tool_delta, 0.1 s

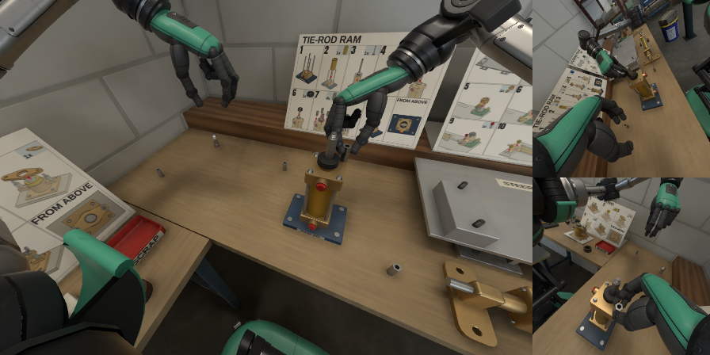R 141 209 283, -10 94 -32, -96 -1 27, 9, tips 15 34 125, 24 58 126, 7 59 126, -9 40 66, -21 39 60. L -118 134 361, 1 100 0, -100 1 6, 40, tips 15 -20 125, 23 -74 125, 6 -75 126, -10 -41 66, -22 -39 60. Base. Head 24 36. Camera 1256, -5 71 71, 100 7 0

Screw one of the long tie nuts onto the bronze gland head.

R501499500500500504491t500506498i499497498m500495499r500500500l500500500 L501499499500500500501t500500500i500500501r500500500l500499500 B500500500
